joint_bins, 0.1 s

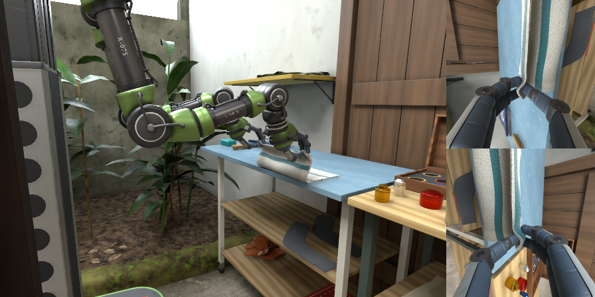R joints 2 8 101 5 -90 -16, 656 -195 906, 83 22 -52, 50 14 86, 0, tips 0 -9 145, 12 8 148, -12 7 147. L joints -27 9 99 -9 -91 26, 624 30 907, 86 2 -51, -51 -1 -86, 0, tips 0 9 146, 12 -6 147, -12 -5 147. Torso joints 637. Base. Camera 96 -903 1073, 36 92 -18, 93 -37 0

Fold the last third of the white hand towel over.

126 137 119 126 122 130 0 128 128 128 128 128 128 128 128 128 132 136 120 132 122 125 0 128 128 128 128 128 128 128 128 128 128 128 128 128
